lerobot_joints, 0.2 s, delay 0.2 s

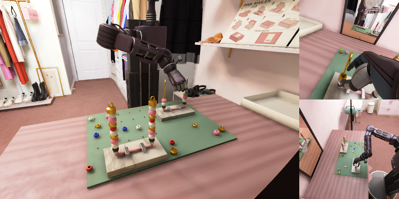R joints 95 36 -113 127 34 -66 129, 467 -10 122, 8 41 -91, 98 -18 0, 16, tips 13 19 104, 13 58 106, 6 38 53, -8 36 47, -18 35 43. Torso joints 664. Base. Camera 992 -435 370, -83 38 -41, 41 91 1
{"j1.pos": 94.7, "j2.pos": 35.8, "j3.pos": -112.8, "j4.pos": 127.1, "j5.pos": 34.2, "j6.pos": -65.8, "j7.pos": 128.7, "grip.pos": 20, "thumb_x.pos": 13.3, "thumb_y.pos": 19.2, "thumb_z.pos": 104.4, "index_x.pos": 12.8, "index_y.pos": 58.2, "index_z.pos": 105.7, "middle_x.pos": 5.8, "middle_y.pos": 37.7, "middle_z.pos": 53.0, "ring_x.pos": -8.1, "ring_y.pos": 35.9, "ring_z.pos": 47.4, "little_x.pos": -18.5, "little_y.pos": 34.6, "little_z.pos": 43.0, "t1.pos": 663.6, "forward.pos": 0.0, "left.pos": 0.0, "turn_left.pos": 0.0}

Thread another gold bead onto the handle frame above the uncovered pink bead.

{"j1.pos": 106.7, "j2.pos": 44.3, "j3.pos": -111.0, "j4.pos": 129.1, "j5.pos": 48.5, "j6.pos": -65.9, "j7.pos": 123.2, "grip.pos": 25, "thumb_x.pos": 13.3, "thumb_y.pos": 16.6, "thumb_z.pos": 104.4, "index_x.pos": 12.9, "index_y.pos": 62.4, "index_z.pos": 105.7, "middle_x.pos": 4.8, "middle_y.pos": 36.3, "middle_z.pos": 61.8, "ring_x.pos": -8.1, "ring_y.pos": 35.0, "ring_z.pos": 52.7, "little_x.pos": -18.5, "little_y.pos": 33.0, "little_z.pos": 46.6, "t1.pos": 658.9, "forward.pos": -0.1, "left.pos": 0.0, "turn_left.pos": 0.0}
